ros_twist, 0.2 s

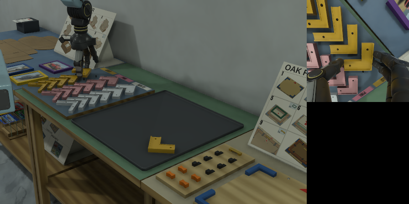R 529 605 59, 0 2 -100, 52 86 1, 82, tips 0 -53 176, 30 51 178, 0 52 178, -30 117 163. Base. Camera 117 -1204 693, 36 85 -40, 92 -39 1

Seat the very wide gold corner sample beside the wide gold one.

twist: {linear: {x: -0.009, y: 0.004, z: -0.027}, angular: {x: -0.02, y: 0.02, z: 0.01}}
gripper: {position: 0.067}
thumb: {thumb_x: 0.000, thumb_y: 0.000, thumb_z: 0.000}
index: {index_x: 0.000, index_y: 0.000, index_z: 0.000}
middle: {middle_x: 0.000, middle_y: 0.000, middle_z: 0.000}
ring: {ring_x: 0.000, ring_y: 0.000, ring_z: 0.000}
cmd_vel: {linear: {x: 0.000, y: 0.000}, angular: {z: 0.00}}
